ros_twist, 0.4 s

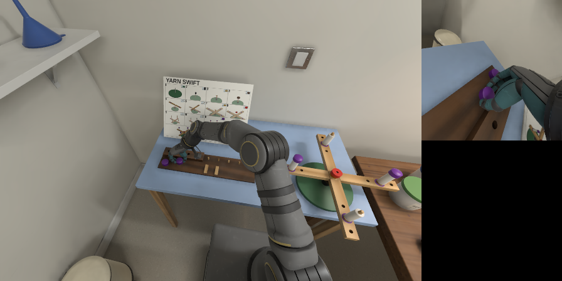R 423 388 23, 0 0 -100, -17 98 0, 28, tips 13 17 104, 18 58 105, 3 58 106. Base. Camera 16 172 682, 64 11 -76, 17 -99 0

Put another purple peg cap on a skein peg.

twist: {linear: {x: 0.001, y: -0.003, z: 0.029}, angular: {x: 0.00, y: 0.00, z: 0.00}}
gripper: {position: 0.010}
thumb: {thumb_x: 0.002, thumb_y: 0.026, thumb_z: -0.006}
index: {index_x: -0.001, index_y: -0.019, index_z: -0.005}
middle: {middle_x: 0.001, middle_y: -0.010, middle_z: -0.004}
cmd_vel: {linear: {x: 0.000, y: 0.000}, angular: {z: 0.000}}
